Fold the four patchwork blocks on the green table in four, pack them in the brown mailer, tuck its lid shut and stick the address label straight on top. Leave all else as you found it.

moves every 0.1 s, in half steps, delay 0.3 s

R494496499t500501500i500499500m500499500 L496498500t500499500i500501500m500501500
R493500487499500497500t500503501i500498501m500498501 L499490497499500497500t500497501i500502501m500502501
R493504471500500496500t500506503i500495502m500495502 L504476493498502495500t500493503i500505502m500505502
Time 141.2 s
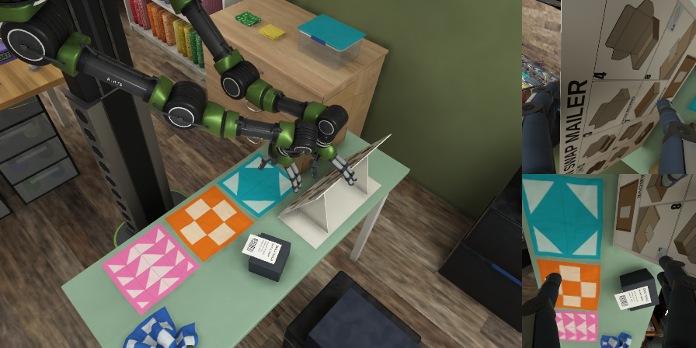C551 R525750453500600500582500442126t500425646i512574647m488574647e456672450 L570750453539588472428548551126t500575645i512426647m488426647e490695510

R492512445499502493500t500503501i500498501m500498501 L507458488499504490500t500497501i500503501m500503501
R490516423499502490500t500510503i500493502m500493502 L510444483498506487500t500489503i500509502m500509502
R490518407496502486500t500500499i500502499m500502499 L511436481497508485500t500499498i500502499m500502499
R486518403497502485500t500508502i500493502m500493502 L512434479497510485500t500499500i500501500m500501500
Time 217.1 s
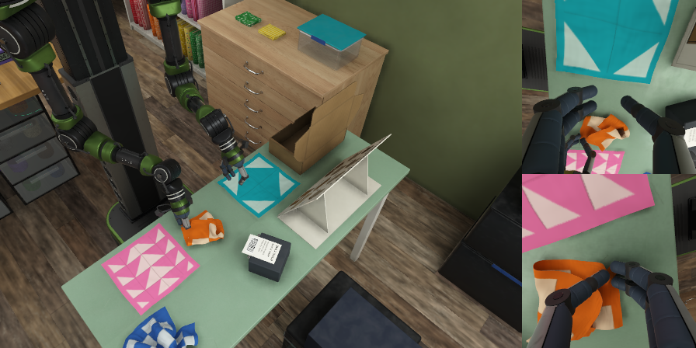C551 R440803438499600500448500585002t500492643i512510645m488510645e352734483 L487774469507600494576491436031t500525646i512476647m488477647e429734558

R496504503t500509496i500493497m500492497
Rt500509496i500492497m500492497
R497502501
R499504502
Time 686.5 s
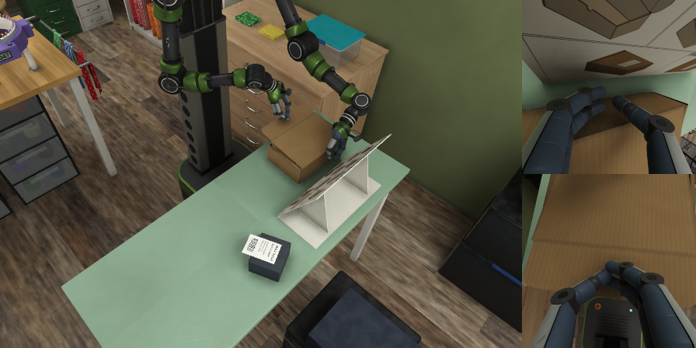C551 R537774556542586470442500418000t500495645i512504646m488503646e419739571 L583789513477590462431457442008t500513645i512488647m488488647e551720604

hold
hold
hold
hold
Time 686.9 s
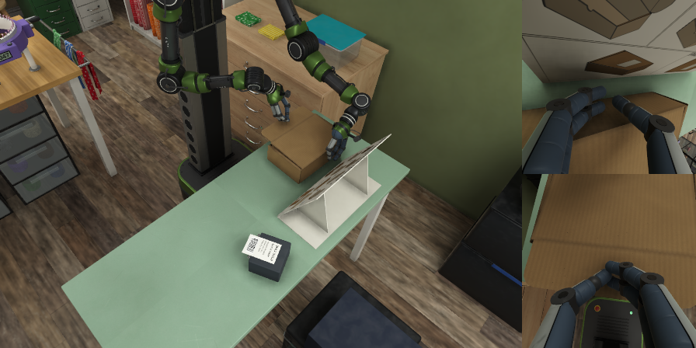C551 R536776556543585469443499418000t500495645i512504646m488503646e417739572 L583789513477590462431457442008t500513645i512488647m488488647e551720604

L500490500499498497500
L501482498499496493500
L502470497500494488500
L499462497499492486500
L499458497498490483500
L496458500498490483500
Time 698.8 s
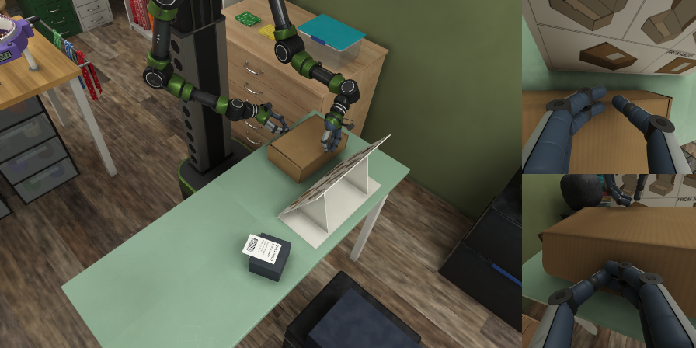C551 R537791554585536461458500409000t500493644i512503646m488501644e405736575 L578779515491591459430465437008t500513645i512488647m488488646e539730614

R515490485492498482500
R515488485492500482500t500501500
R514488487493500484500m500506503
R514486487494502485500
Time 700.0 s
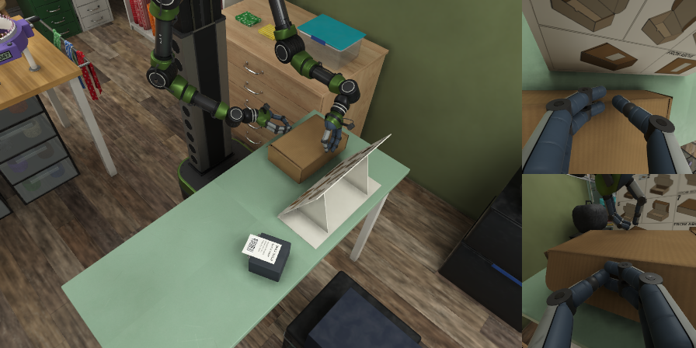C551 R539786551591516462461500408000t500492644i512502646m488499643e408737576 L579779515492591459430465437008t500513645i512488647m488488646e539730614

R509484491 Lm500475506
R509484491m500507503 Lm500475507
R508484493
R508484493
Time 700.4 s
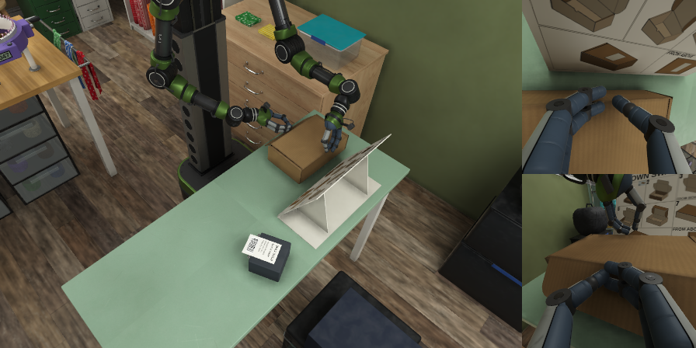C551 R540784551591515461461500408000t500492644i512502646m488499643e408737576 L579779515492591459430465437008t500513645i512488647m488488646e539730614

R508484493 L496520503
R506484494
R505484496m500503502
R505486496t500506498i500495498m500496499 L496518503
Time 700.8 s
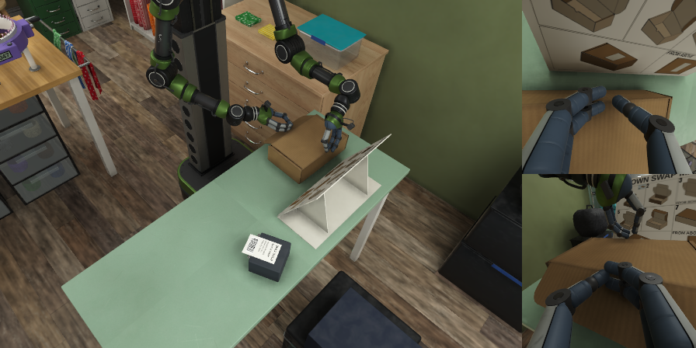C551 R540781550591514461461499408000t500492643i512502646m488502644e408737576 L579779516492591459430465437008t500513645i512488647m488488647e539730614

R505484496t500512494i500491495m500490496
R505484496t500514493i500490494m500488495
R504484497t500506497i500495497m500495498 Lm500474505
R502486497t500499501i500501500m500501500
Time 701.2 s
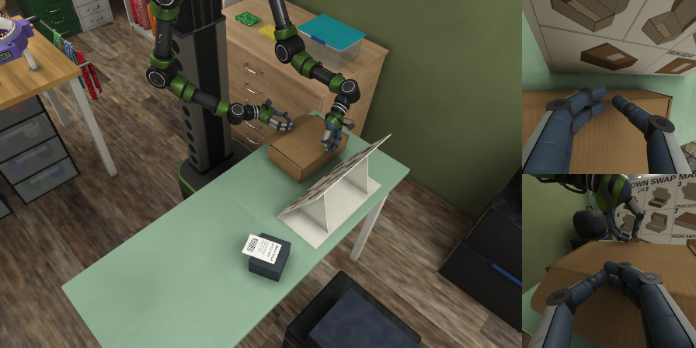C551 R541779549591514461461500408000t500494643i512501646m488504645e408737576 L579779516491591459430465437008t500513645i512488647m488488647e539730614

R502486497t500497502i500502501m500502501
R503486495 L496516503
R505486496
R505486496 Lm500475505
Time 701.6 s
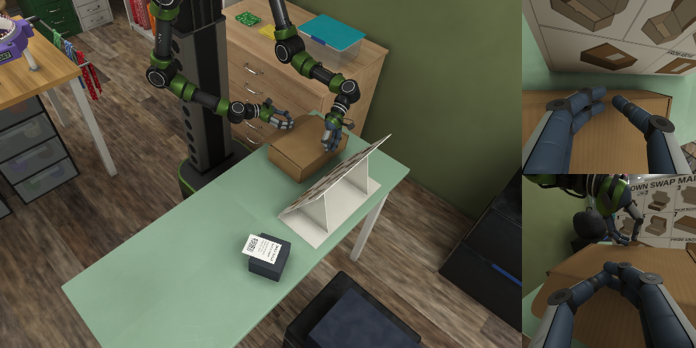C551 R542776549591514461461499408000t500494643i512502645m488503645e407737577 L579779515491591459430465437008t500513645i512488647m488488647e539730614

R504488497
R504490497i500499500 Lm500476505
Rm500499500
hold
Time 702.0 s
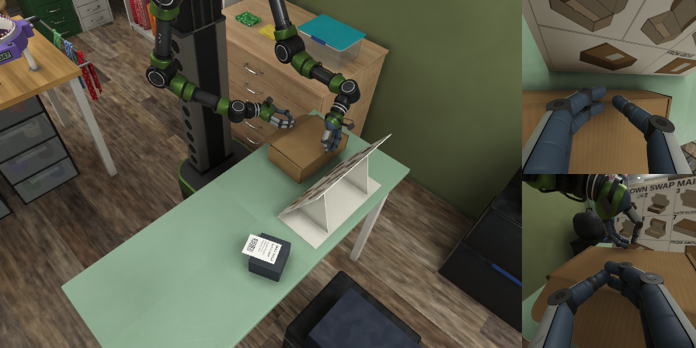C551 R542774548591514461461499408000t500493643i512503646m488504646e407737577 L579779515491591459430465437009t500513645i512488647m488487647e539730614

Rt500500501 Lm500477505
hold
Rt500501500m500499500
hold
Lm500478505
R502502501 Lm500478506
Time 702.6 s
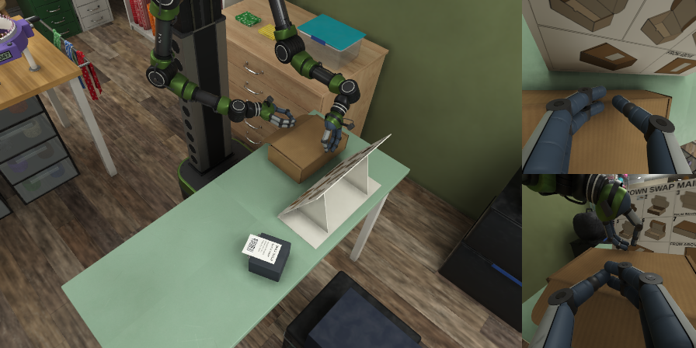C551 R543773547591514461461500408000t500494644i512503646m488503646e407737577 L579779515491591459430465437009t500513645i512488647m488487647e539730614

Rm500498499
hold
Lm500478506
Rt500501500
hold
Lm500479505
R499500502
R494500506495500504500
R489500512488500509500
R483502518481498514500t500499501i500502500m500501500
R477502524476498519500t500495501i500505500m500505500 Lm500479506
R476502526472498521500t500493501i500507500m500507500
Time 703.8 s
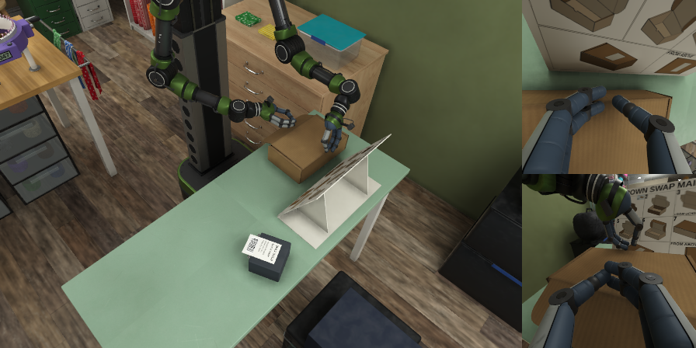C551 R543774548591514461461499408000t500494644i512503646m488503646e407737577 L579779515491591459430465437008t500513645i512488647m488487647e539730614

R475502528471498523500i500507501m500507501
R476504526468498524500
R477504524468498524500t500498500i500504500m500503500
R478506522468498524500i500502500m500502500
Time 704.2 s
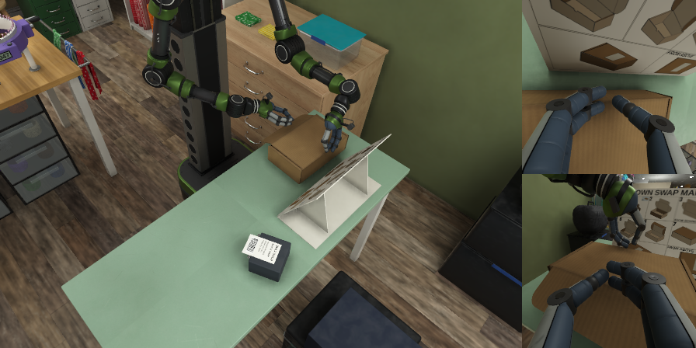C551 R540774551590518460463485409000t500490645i512506646m488507646e403736576 L579779515491591459430465437008t500513645i512488647m488487647e539730614

R479504521469498522500t500498500i500502500m500502500
R479506521469498522500m500502500 Lm500480505
R480508519468498524500t500498500i500502500m500503500
R482508520468500524500i500502500m500502500
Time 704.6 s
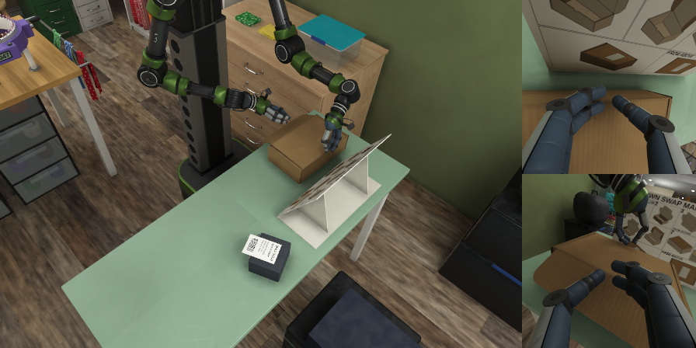C551 R536775555588522458467465412008t500486645i512512646m488511646e399734574 L579779515491591459430465437008t500513645i512488647m488487647e539730614

R483508518468500524500t500498500i500503500m500502500
R483510518468500524500t500499500
R483510518468498524500t500498500i500502500m500502500
R483512518468498524500
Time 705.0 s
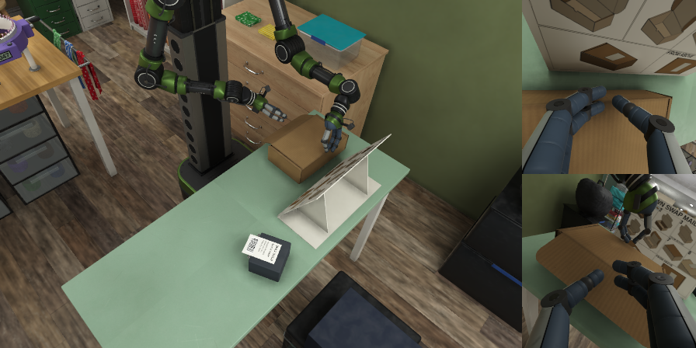C551 R533776558585526455474447420013t500484645i512514647m488514646e396733570 L579779515491591459430465437008t500513645i512488647m488487647e539730614

R483512518471498523500t500498500i500502500m500503500
R484514516471500523500m500502500
R484516516468500524500t500498500i500503500m500502500 Lm500481505
R487518516468498524500i500502500
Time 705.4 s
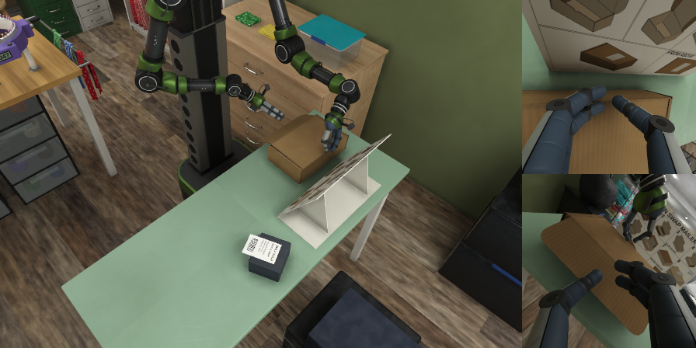C551 R530778561582529451482431430017t500482645i512516647m488516646e397734565 L579779515491591459430465437008t500513645i512488647m488487647e539730614

R488520514468498524500t500498500i500502500m500502500
R489520512471498523500
R491520511469498522500t500498500i500502500m500503500
R492522510468500524500m500502500
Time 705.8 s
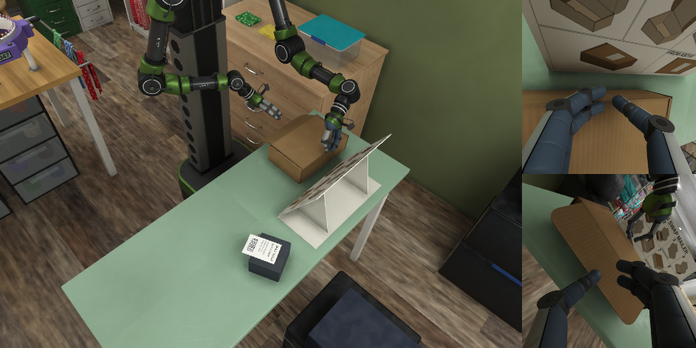C551 R527781564579530447492418443021t500480645i512518647m488518646e400734561 L579779515491591459430465437008t500513645i512488647m488488647e539730614

R497526505468500524500t500498500i500502500m500502500
R504530497470498525500 L498516503
R512534491471498523500t500498500i500502500m500502500
R519536483473498524500
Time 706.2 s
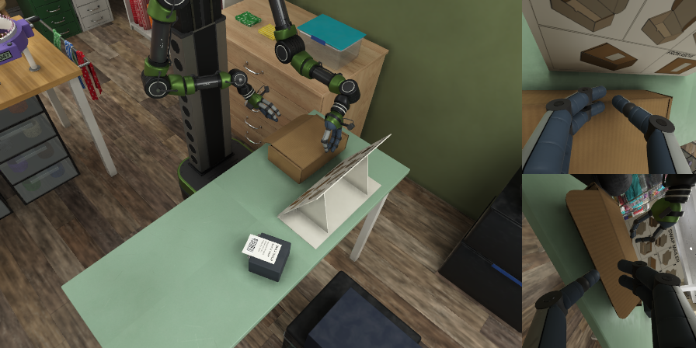C551 R526784566576530442503410457025t500479645i512520647m488520646e405736559 L579779515491591459430465437008t500513645i512488647m488488647e539730614

R526536478475500520500 L496516503
R524532477479500518500i500501500
R523526479483500514500
R519512483
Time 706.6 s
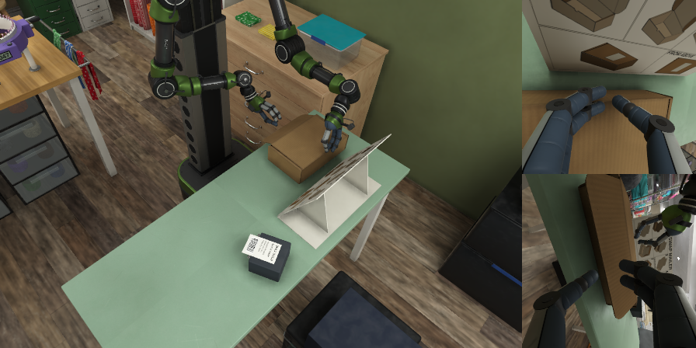C551 R527789565573530438516405473029t500477645i512522647m488522647e412738561 L579779515491591459430465437008t500513645i512488647m488488646e539730614

R516500484
R515490485 Lm500480506
R513488484
R514486483
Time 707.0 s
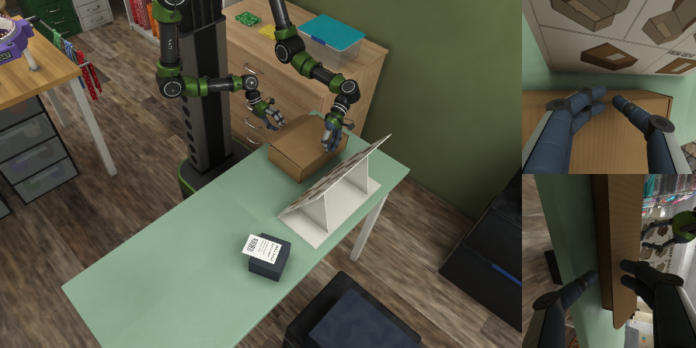C551 R531793561570529435524404482030t500476645i512523647m488523647e418739564 L579779515491591459430465437008t500513645i512488647m488488646e539730614

R514486483
R515486485
R512488486
R509492491
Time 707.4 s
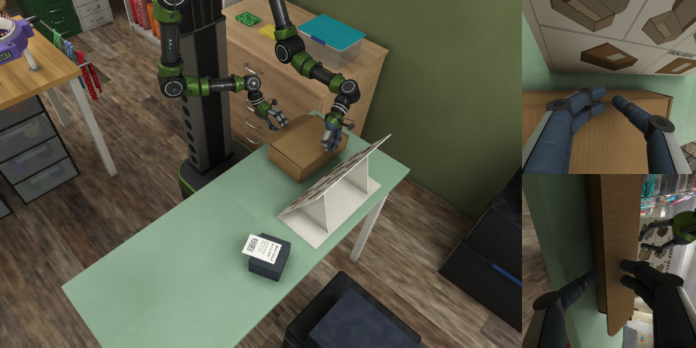C551 R533792558570529435524404483030t500476645i512523647m488523647e419739565 L579779515491591459430465437008t500513645i512488647m488488646e539730614

hold
hold
hold
R500498500i500499500
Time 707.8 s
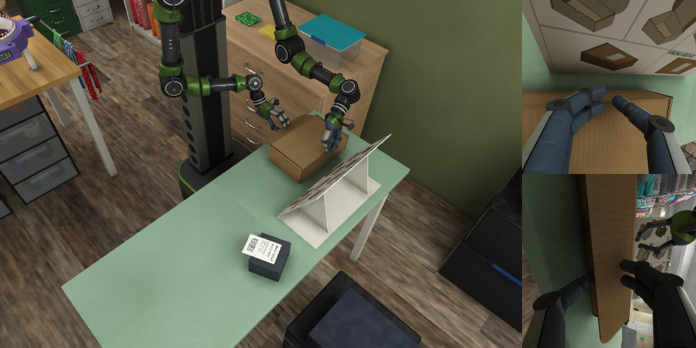C551 R535790556570529435524404483030t500476645i512523647m488523647e419739566 L579779515491591459430465437008t500513645i512488647m488488646e539730614

R497492501498500499500
R496484503t500501500
R495474504499498497500t500504499i500497499m500497499 Lm500479506
R495466504499498497500t500503500i500498500m500497500
R496462503497498496500t500504499i500496499m500496499
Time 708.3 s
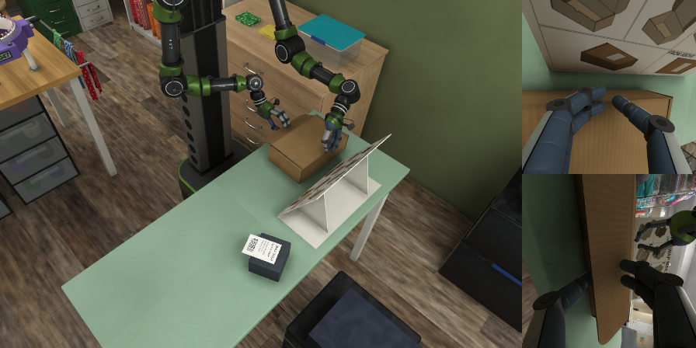C551 R535789556570529435524404483030t500476645i512522647m488523647e419739566 L579779515491591459430465437008t500513645i512488647m488488646e539730614

R497460501497500496500t500509497i500492498m500493498
R497458501498500495500t500513495i500489497m500490497
R498458499498500495500t500508497i500493498m500494498
R498458499t500505498i500495498m500496499
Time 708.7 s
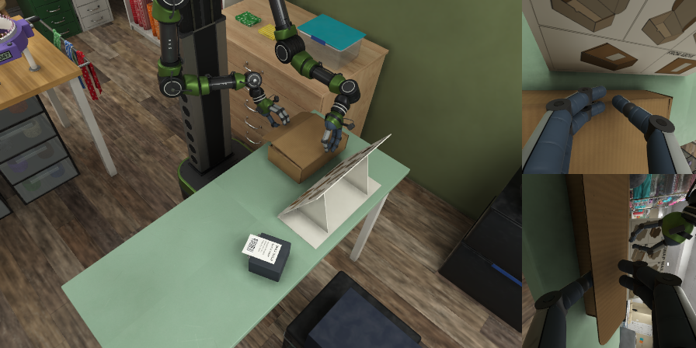C551 R535785557571528435523404484024t500479645i512520646m488520646e418739565 L579779515491591459430465437008t500513645i512488647m488488646e539730614

R500458500498498495500t500492504i500505502m500505503
R500458500497500494500t500495503i500503502m500503502
R501458498497500494500t500500501i500500501m500500501
R502458497495500493500t500509497i500494498m500494498
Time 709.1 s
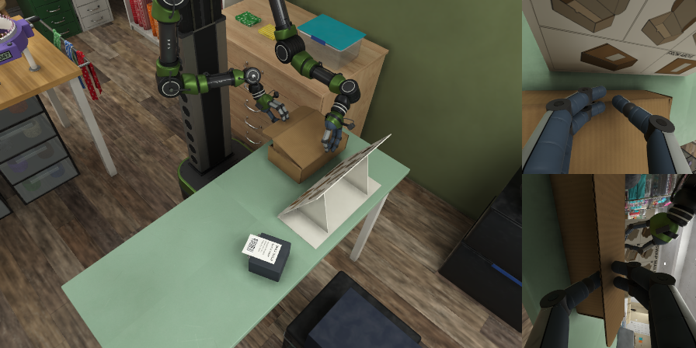C551 R535778557572526435521403485006t500489642i512511644m488512644e416739565 L579779515491591459430465437008t500513645i512488647m488488646e539730614

R503458495495500493500t500507497i500495498m500495498 Lm500478506
R504460493495500493500t500507497i500495498m500495498 L495518504
R507460492496500491500t500501500i500500501m500501500
R508460490496500491500i500500501m500501500 L495516504
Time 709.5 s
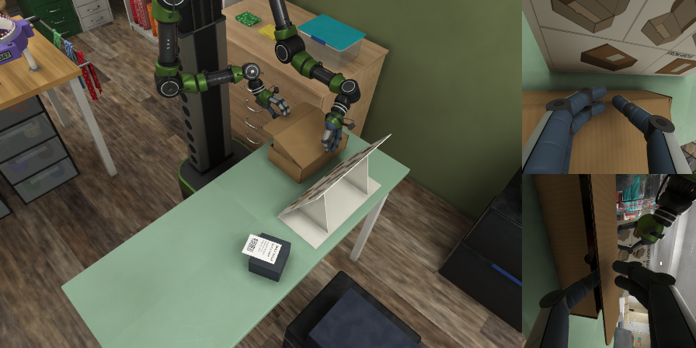C551 R535772556573522435517402486009t500487644i512512645m488513645e415739564 L579779515492591459430465437008t500513645i512488647m488488646e539730614

R508460490494500490500t500501500i500499500m500500501
R508462490493500492500i500499499 Lm500477506
R508466490493500492500t500503499i500497499m500497500
R507472492495500493500t500502500i500498500m500498500
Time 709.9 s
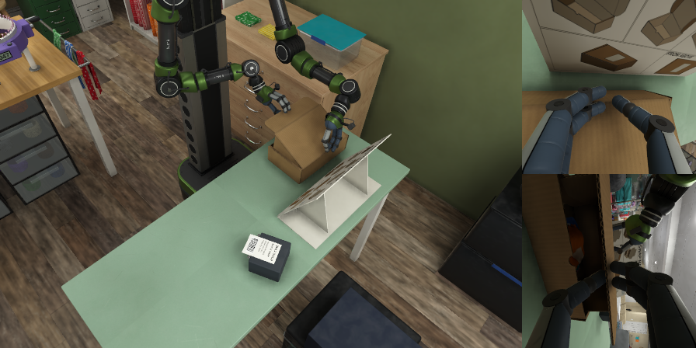C551 R536765555574517435513402489003t500490642i512510645m488511644e415739564 L579779515492591459430465437008t500513645i512488647m488489646e539730614

R506478494t500501500i500499500
R502484497497500496500t500500501i500500501m500501501
Rt500499501i500501501m500502501 L493518505m500476506
R500496500t500498501 Lm500476506
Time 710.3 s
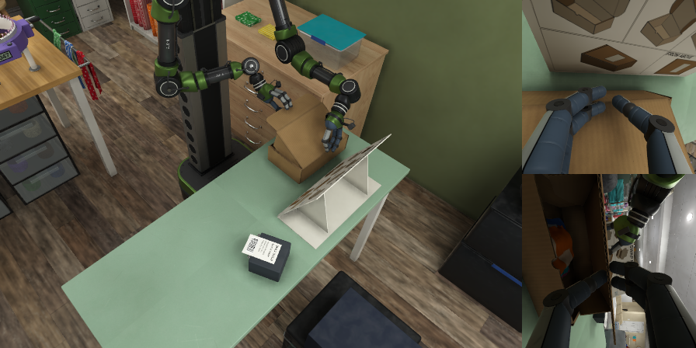C551 R537760554574512434509401492001t500491643i512509644m488509644e415739564 L579779515492591459430465437008t500513645i512488647m488488646e539730614

Rm500502501 Lm500476506
Rt500495502i500505501m500504501 Lm500476506
Lm500476506
Rt500497501 Lm500476506
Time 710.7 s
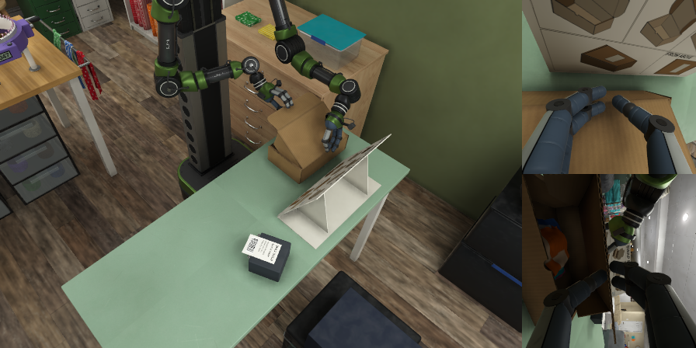C551 R537758553575510434507401493004t500489644i512509645m488510645e415739564 L579779515492591459430465437008t500513645i512488647m488488646e539730614

Lm500476506
Rt500502500i500499500m500499500 Lm500476507
R499502502t500503499
R499504502t500501500i500500501m500500501
Rt500505500i500496500m500496500 Lm500475506
R498504499i500495500m500495500
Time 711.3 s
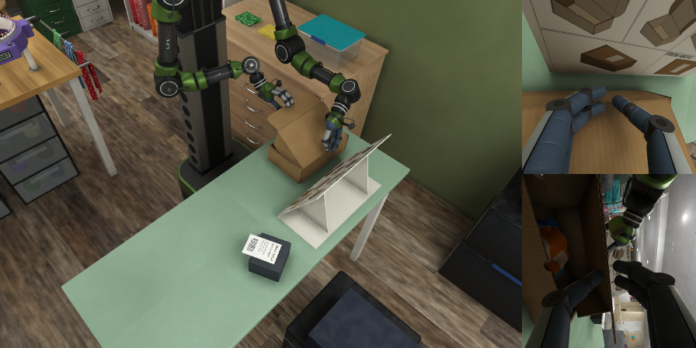C551 R538758553575510434507401493011t500486645i512513646m488514646e415739564 L579779515492591459430465437008t500513645i512488647m488488647e539730614

Rt500505500i500494500m500494500 L494518506
R498502499502500501500t500505500i500495500m500495500
R500500500t500501500i500497500m500495500
Rt500506497i500495498m500495498
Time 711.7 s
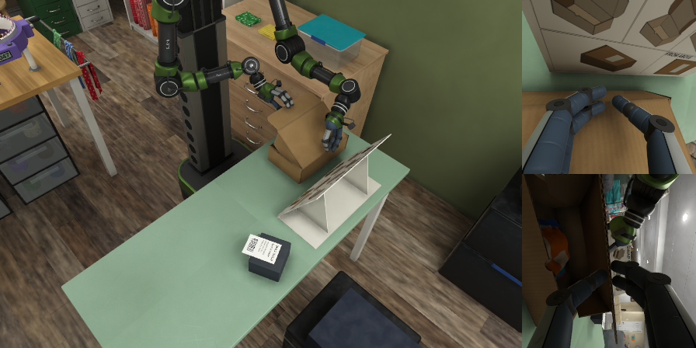C551 R538758553575510434507401493003t500490645i512510647m488510647e415739564 L579778515492591459430465437008t500513645i512488647m488488647e539730614

Rt500514493i500489495m500490495
Rt500521488i500484492m500485492
Ri500485492m500485492 Lm500475505
Ri500484492m500484492
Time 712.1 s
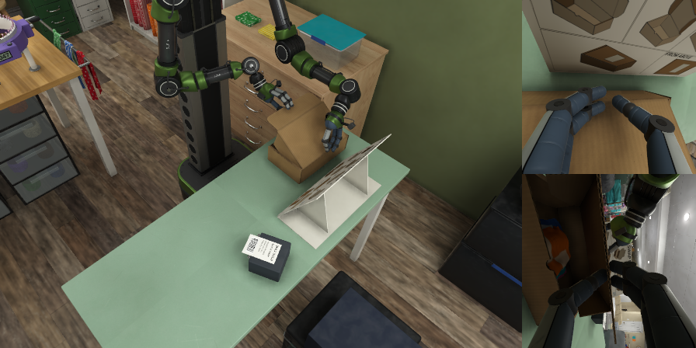C551 R537758553575511434507401492000t500491646i512508647m488507647e415739564 L579778515492591459430465437008t500513645i512488647m488488647e539730614

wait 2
R499500502498500499500
R500504500496500495500
R501508498490500492500
R501514498487500490500
R504516497485500489500
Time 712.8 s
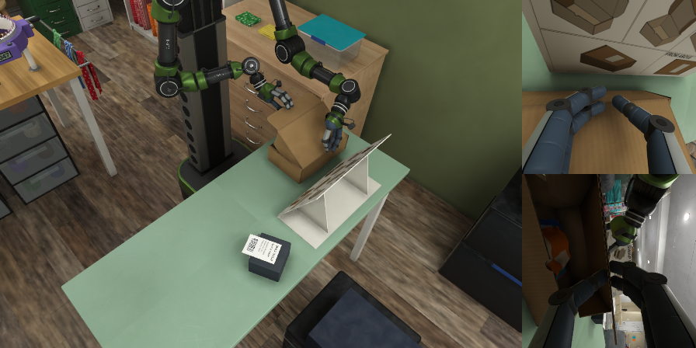C551 R538758553575511434507401492000t500493645i512507646m488507646e415739564 L579779515492591459430465437008t500513645i512488647m488488647e539730614

R505518496486500488500 L494518506
R506518494486500488500
R506518494487500490500
R507518492487500490500 Lm500476505
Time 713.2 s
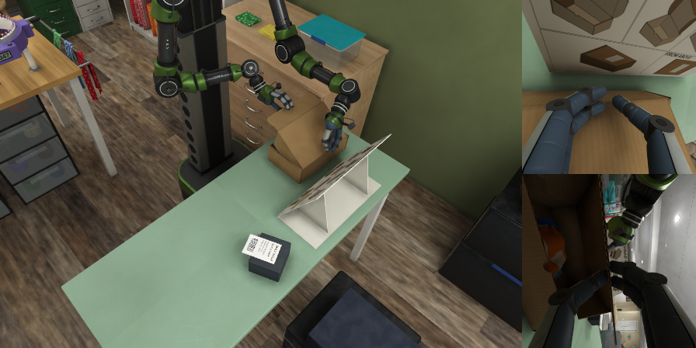C551 R538760553575503434503400498000t500493644i512507646m488507646e414739564 L579778515492591459430465437008t500513645i512488647m488488647e539730614

R507518492489500491500
R508518490489500491500
R508518490489500491500
R508516490490502492500
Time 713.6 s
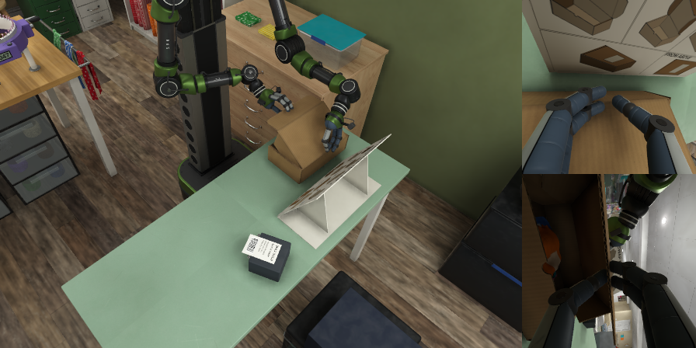C551 R538762553575494434496400506000t500493644i512507646m488507646e414739564 L579778515492591459430465437008t500513645i512488647m488487647e539729614

R508518490491502495500
R509518491493502496500
R509518491493500496500
R509516491493500496500
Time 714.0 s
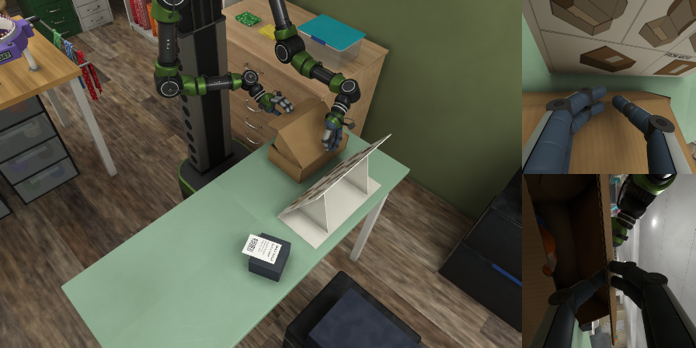C551 R539764552574485435491401512000t500493644i512507646m488507646e415739564 L579778515492591459430465437008t500513645i512488647m488487647e540729614

R510516490495500497500 Lm500477504
R510516490495502497500
R510516490
R510516490497502498500
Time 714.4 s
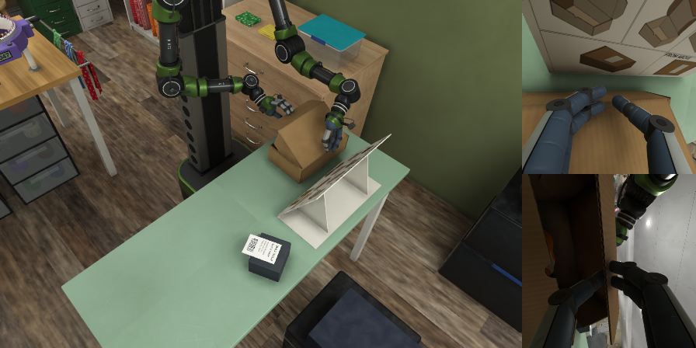C551 R539767551573480435488402517000t500493645i512507646m488507646e417739565 L579778515492591459430465437008t500513645i512488647m488487647e539729614

R510516490 Lm500478505
R510514490497502501500 L493520508
R511514488497502501500
R511514488 Lm500478506
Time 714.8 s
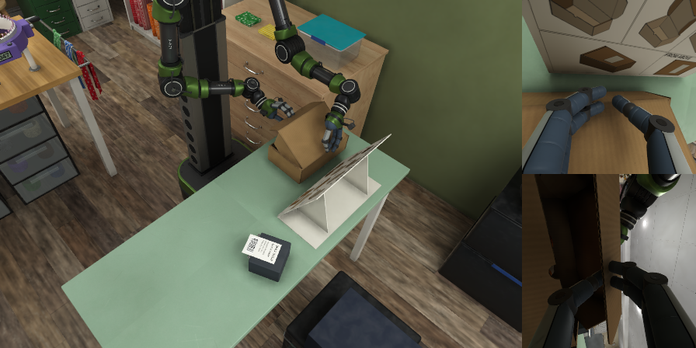C551 R540769550573477435486403519000t500492645i512507646m488507646e419739565 L579779515492591459430465437008t500513645i512488647m488487646e539729614

R512516486499502502500
R512514486499502502500
R512514486 Lm500479506
R511512488501502503500
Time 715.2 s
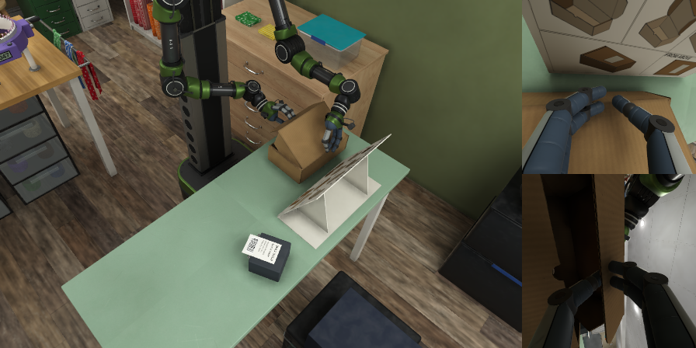C551 R541770549572474435485404522000t500491646i512507646m488507646e421740566 L579779515492591458430465437008t500513645i512488647m488487646e540729614

hold
hold
hold
R507506492506502506500 Lm500479506
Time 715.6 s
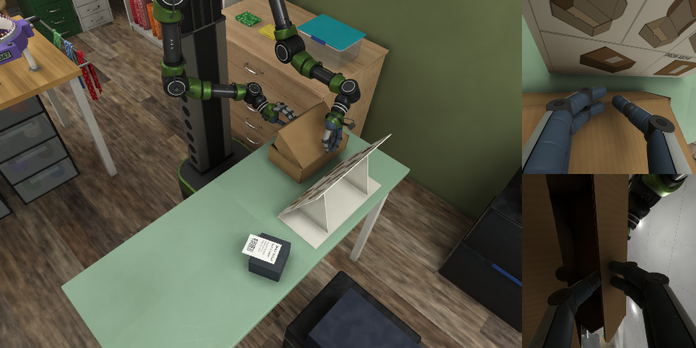C551 R542772548571472436484404524001t500490646i512508646m488508646e422740567 L579778515492591458430465437008t500513645i512488647m488487646e540729614

R506508494t500519490i500487495m500487495
R503510495509502509500t500508495i500495498m500495498
R503510495509502512500t500498499i500503501m500503501
R503510495515502515500t500495499i500506501m500506501
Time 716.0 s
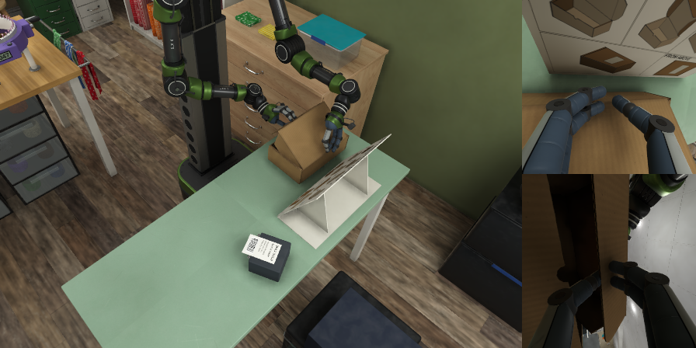C551 R542772548571472435484404524001t500490646i512508646m488508646e422740567 L580778515493591458430465437008t500513645i512488647m488487647e540729614

R503508495517502519500t500496499m500506501
R503504495519504520500t500494499i500507501m500507501
R502502497519504520500t500495500i500507501m500507501
R501502498519502520500t500497500
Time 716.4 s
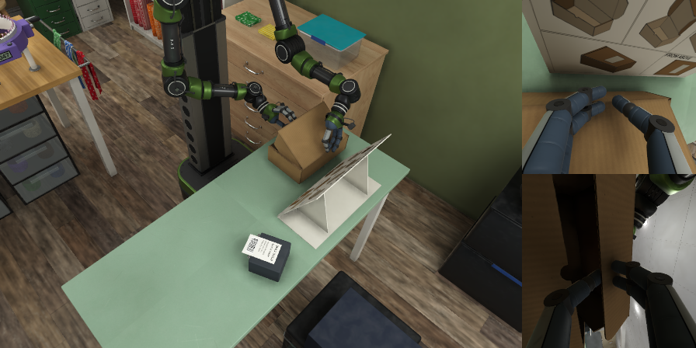C551 R542774548572478434489403520010t500486646i512513646m488513646e422740567 L579779515492591459430465437008t500513645i512488647m488488647e540729614

R501502498519502520500t500498500i500504500m500504500
R500502500519502520500
R501500498519502520500i500502500m500502500 L492520507
R501500498521502521500t500499500m500501500
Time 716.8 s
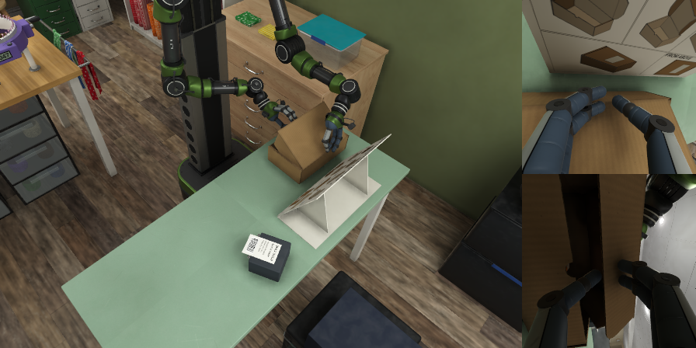C551 R542774548572492431499401511022t500481645i512520647m488520647e421740567 L579779515492591459430465437008t500513645i512488647m488488647e540729614

R501500498521504521500t500498501
R503500499521504521500i500499500
R503502499519504520500t500498500 Lm500478505
R504502497519502520500
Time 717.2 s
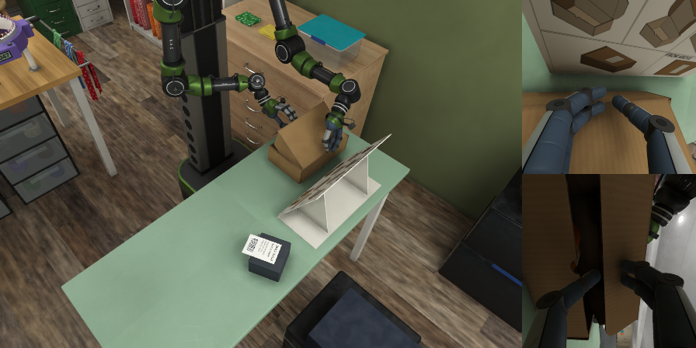C551 R542775548572506431510400501026t500480645i512523647m488523647e421740567 L579779515492591459430465437008t500513645i512488647m488488647e540729614

R504502497519502520500t500499500i500499500
R505502496519504520500t500499500
R505504496519504520500t500499500i500501500m500501500
R506504494517504519500t500499500i500501500
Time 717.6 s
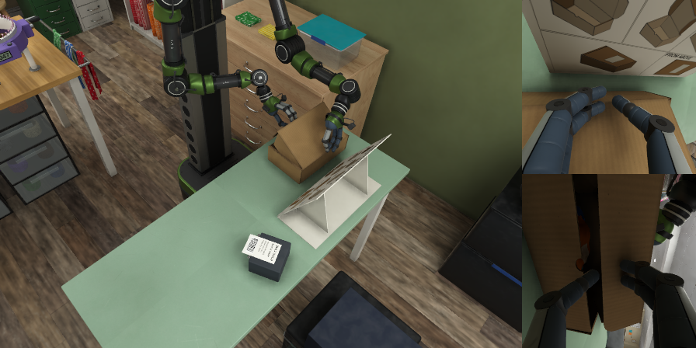C551 R542775548569521431520402491028t500478645i512523647m488523647e422740567 L579779515492591459430465437008t500513645i512488647m488488646e540729614

R507506492515504518500t500499500m500502500
R507506492515504515500t500499500
R507508492511504513500i500502501
Rm500503501
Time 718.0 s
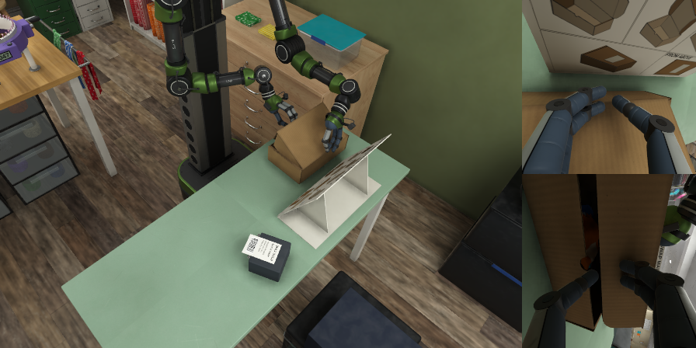C551 R542776548565534432529406482028t500477646i512522646m488522646e425740568 L579779515492591459430465437008t500513645i512488647m488488646e540729614

R503504495504502505500
hold
Ri500502501m500503502
Ri500503501
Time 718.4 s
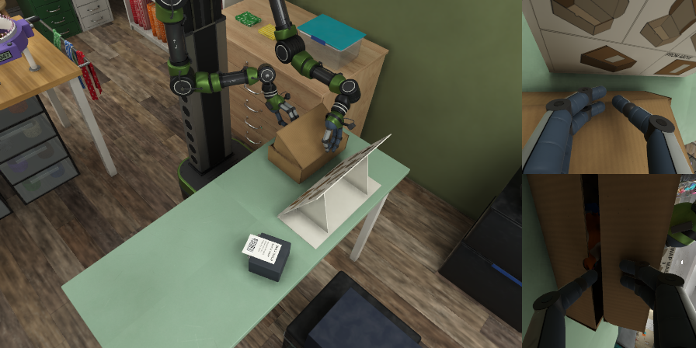C551 R543777547562541433535409476029t500476646i512522646m488522646e429740569 L579779515492591459430465437008t500513645i512488647m488488646e539729614

Lm500477506
R502500497m500503501
Ri500502501
R502504497
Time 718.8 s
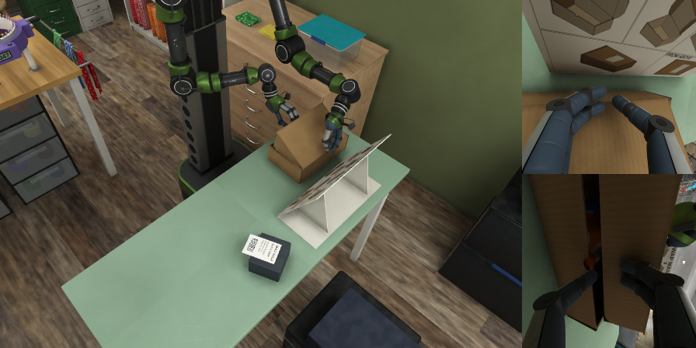C551 R543777547561542433535410476030t500476646i512523646m488522646e429740569 L579779515492591459430465437008t500513645i512488647m488488646e540729614

R501506498m500504501
R501510498500502500500
R498514499i500502501
R498516499
R497516501502502501500
R497516501
